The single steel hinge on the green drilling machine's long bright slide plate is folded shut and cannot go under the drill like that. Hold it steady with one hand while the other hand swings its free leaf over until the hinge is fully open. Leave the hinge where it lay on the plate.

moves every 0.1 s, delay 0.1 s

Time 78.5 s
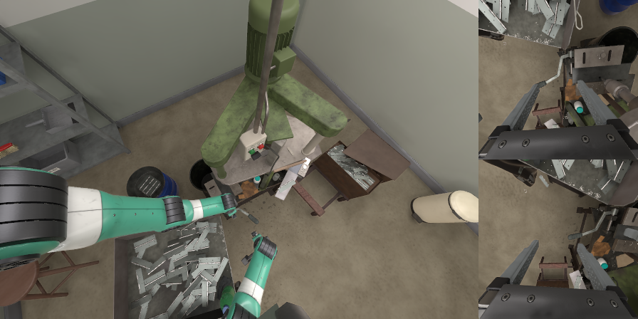C568 R516726234500600500449500586080e493622197 L482734273500600500449500586080e444627261

hold
B501498505
B504493516
B508487533
B512481548
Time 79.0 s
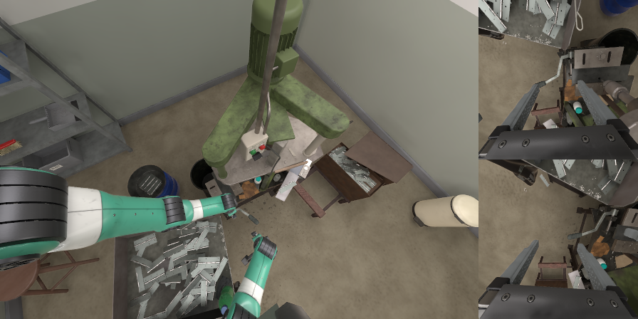C568 R516726234500600500449500586080e492622197 L482734273500600500449500586080e444627261

B515476561
B518473569
B519472573
B518472572
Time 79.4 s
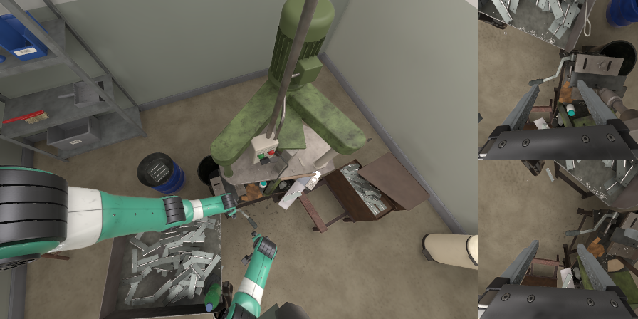C569 R516726234500600500449500586080e491622197 L482734273500600500449500586080e443627262

B517474567
B515478558
B511483545
B505490529
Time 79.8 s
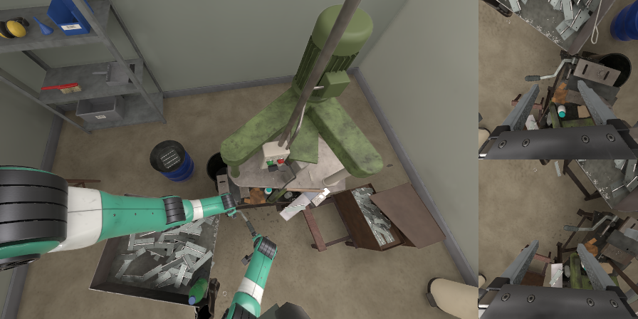C568 R516726234500600500449500586080e492622197 L482734273500600500449500586080e443627262

B501496512
hold
hold
hold
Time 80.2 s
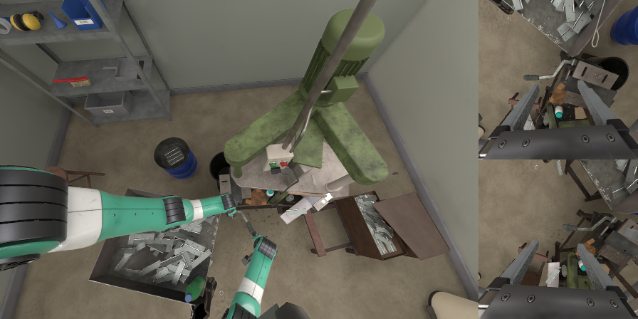C568 R516726234500600500449500586080e493622197 L482734273500600500449500586080e444627261

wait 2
R504498504502500499460 L507497501501501499460
R510495508504500499460 L516494503502502497460
R519490515507500497460 L530488505503504494460
R527485520509500496500 L541482506505505492500
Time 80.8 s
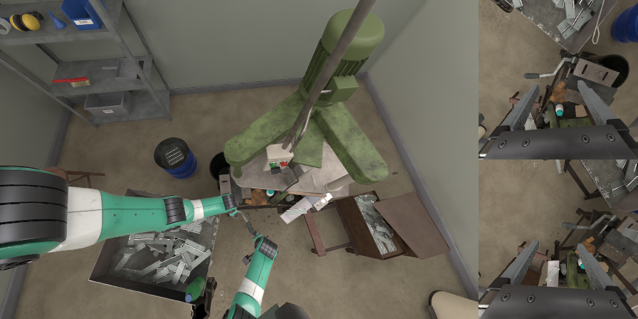C568 R517726235501600502449498586072e493622197 L484733274502600501450500586073e444627261

R535479525512499494460 L553476506506507489460
R542474527513499493460 L561470505507508487460
R546470527515499492464 L566465503507508486463
R549467526515499491500 L567462501507508485500
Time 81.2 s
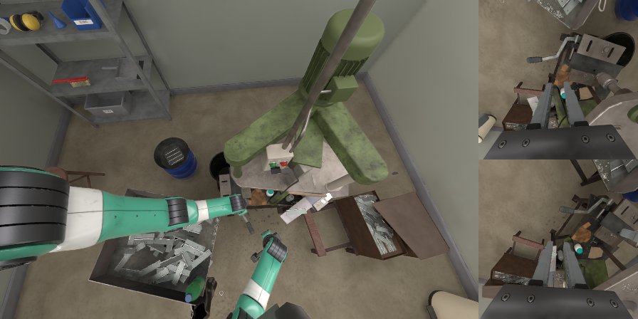C568 R528719243506599514448491585014e495623195 L501726275513599507456500590015e446626260

R549464523515498489500 L566459499507508485500
R549461521514498488500 L565457497507507485500
R548458519513498487500 L563454496507507485500
R547456517513498487500 L561452494506506485500
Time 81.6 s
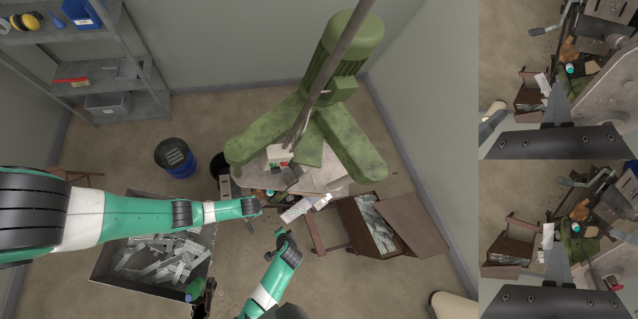C568 R543708250517594530445484582000e496623192 L521713275529595512464499593000e450625259

R546454514513497486500 L559449493506506484500
R544452512512497486500 L556448492506505484500
R542450510511497485500 L554446492506505484500
R540448509511497484500 L552443492505504484500
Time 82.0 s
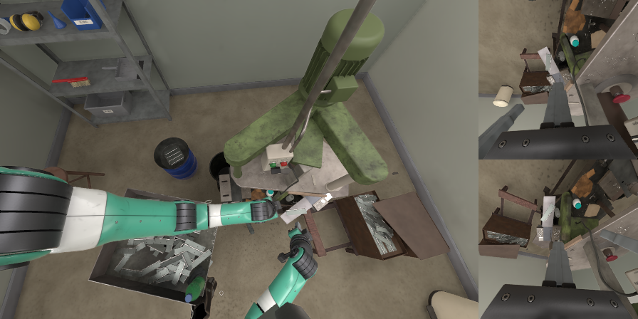C568 R557694254529586542440482578000e497624189 L539698273545588516469499595000e454624258

R538446507510496483500 L549441493505503484500
R535445505510496483500 L546440492505503484500
R533443504509496483500 L543438493505502484500
R530442502509496482500 L540437493504502484500
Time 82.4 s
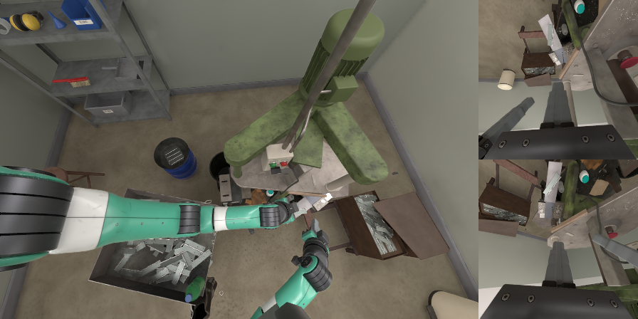C568 R569677257541575553434485573000e497625186 L555679270560578518473498596000e457622256

R528440501508496482500 L538435494504502483500
R525440499508496481500 L535435494504501483500
R521442498507497482500 L530438494504501484500
R517448497506497484500 L525443495503501486500
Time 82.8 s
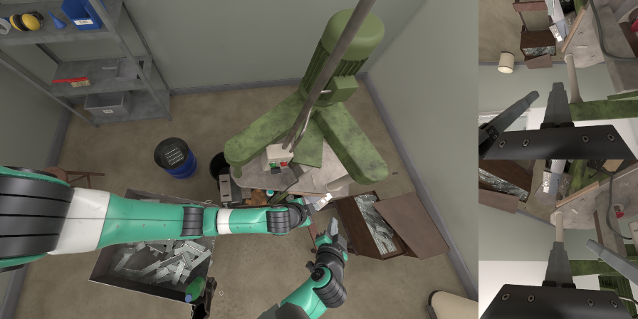C568 R578659257552561560428492569000e497625184 L566659268573565520474499597000e460621255

R513458497505498487500 L518454496502501489500
R509469498503498490500 L513465498501500492500
R505481499 L508479498501500495500
hold
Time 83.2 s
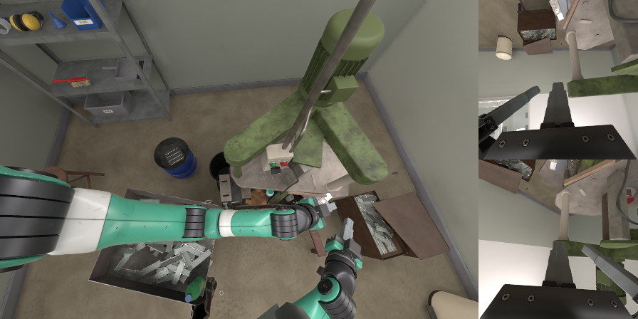C568 R582646256558550564426499567000e497625183 L572645267580556521475500597000e462620255

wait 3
L500500500
hold
R500502500 L500502500
R500505500e499505499 L500504500e500505500
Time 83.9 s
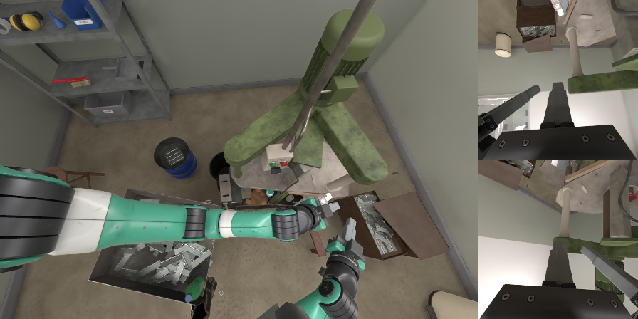C568 R582644256558549565426500567000e497625183 L573644267581555521475500597000e463619254

R500509500e499509499 L500509500e500509500
R500513500e499515500 L500513500e500515500
R500517500e499519500 L500518500e500518500
R500521500e499523500 L500522500e500523500
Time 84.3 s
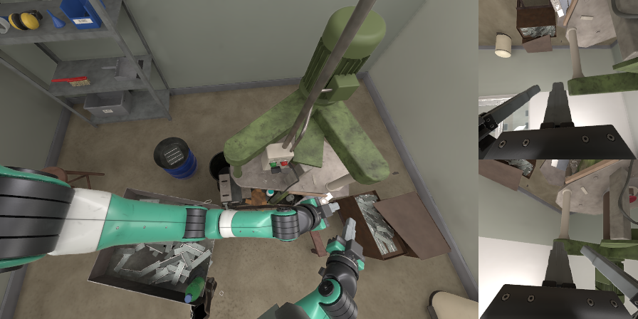C568 R582644256558549565426500567000e497625183 L573644267581555521475500597000e463619254

R500526500e499526499 L500526500e500526500
R500530500e499528499 L500530500e499528500
R500534500e498529499 L500534500e499529500
R500534500e498529499 L500534500e499529500
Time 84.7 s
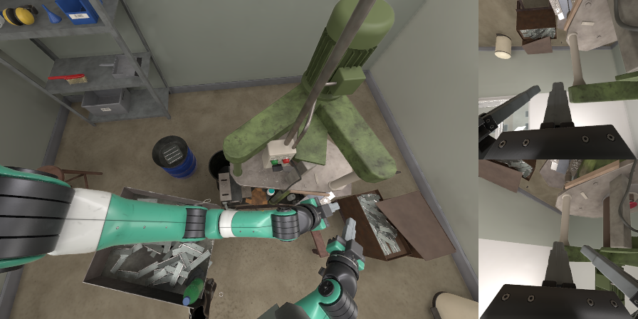C568 R582644256558549565426500567000e497625183 L573644267581555521475500597000e463619254

R500532500e499529499 L500533500e499529500
R500530500e499529499 L500530500e499529500
R500529500e499529500 L500528500e500529500
R500529500e499529500 L500528500e500529500
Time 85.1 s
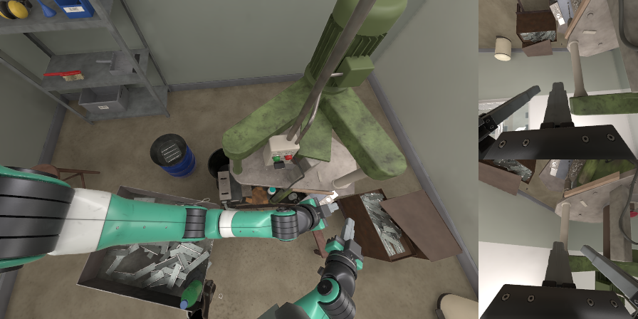C568 R582646256558549565426500567000e496626183 L573645267581555521475500597000e462620254

R500529500e499529500 L500528500e500529500
R500528500e500529500 L500528500e500529500
R500528500e499529500 L500529500e500529500
R500527500e500529500 L500528500e500529500
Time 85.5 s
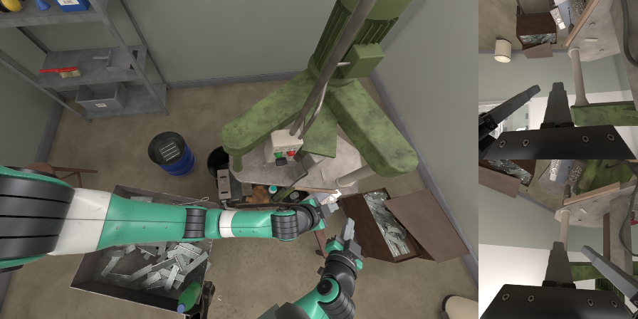C568 R582646256558549565426500567000e496626182 L573645267581555521475500597000e462620254

R501529500e499529500 L500529500e500529500
R501529500e499529500 L500529500e500529500
R500528500e499529500 L500528500e500529500
R500529500e499529499 L500530500e500529500
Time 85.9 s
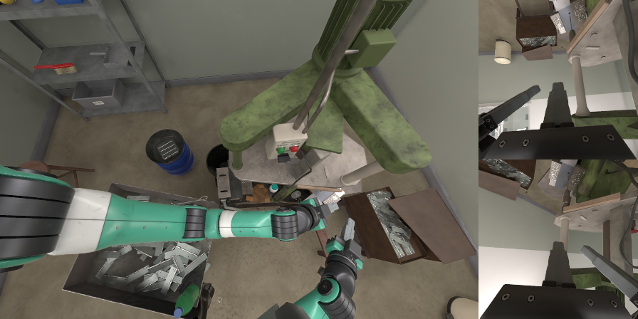C568 R582646256558549565426500567000e496626183 L573645267581555521475500597000e462620254

R500529500e499529499 L500529500e500529500
R500529500e499529499 L500529500e500529500
R500528500e499529500 L500528500e500529500
R500528500e499529500 L500528500e500529500
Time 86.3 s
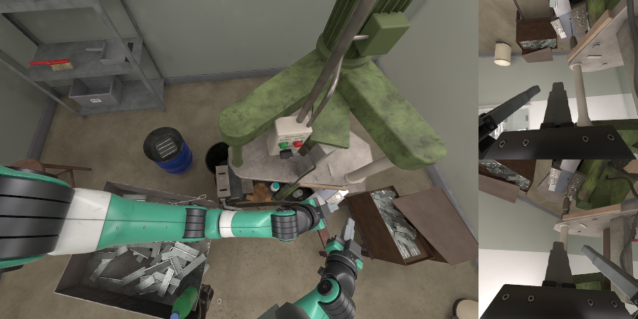C568 R582646256558549565426500567000e496626183 L573645267581555521475500597000e462620254

R500530500e499529499 L500529500e500529500
R500529500e499529500 L500529500e500529500
R500529500e499529500 L500529500e500529500
R500529500e499529500 L500530500e500529500
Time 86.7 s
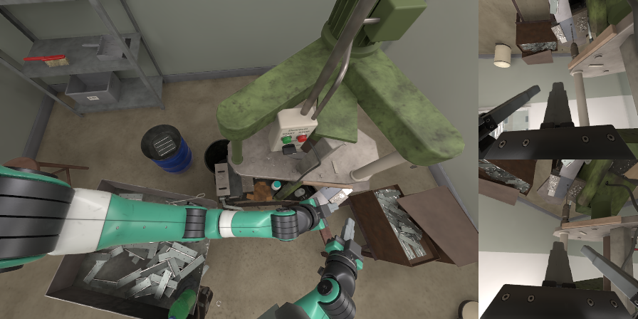C568 R582646256558549565426500567000e496626183 L573645267581555521475500597000e462620254

R500529500e499529500 L500529500e500529500
R500528500e499529500 L500528500e500529500
R500529500e499529500 L500528500e500529500
R500529500e499529500 L500529500e500529500
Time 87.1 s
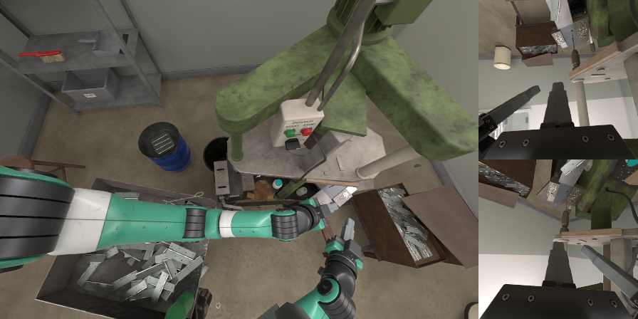C568 R582646256558549565426500567000e496626183 L573645267581555521475500597000e462620254

R500529500e499529500 L500529500e500529500
R500529500e499529500 L500529500e500529500
R500529500e499529500 L500529500e500529500
R500528500e499529500 L500528500e500529500
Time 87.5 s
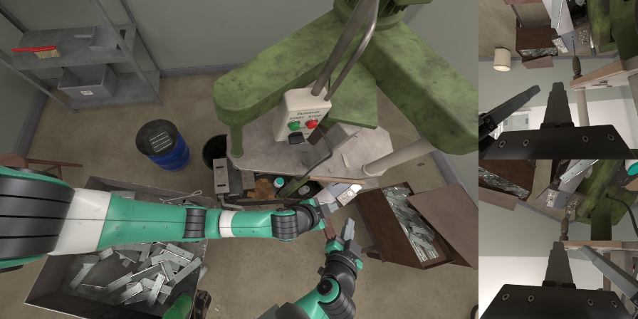C568 R582646256558549565426500567000e496626182 L573645267581555521475500597000e462620254

R500528500e499529500 L500528500e500529500
R500528500e500529500 L500528500e500529500
R501529500e499529500 L500529500e500529500
R501529500e499529500 L500529500e500529500
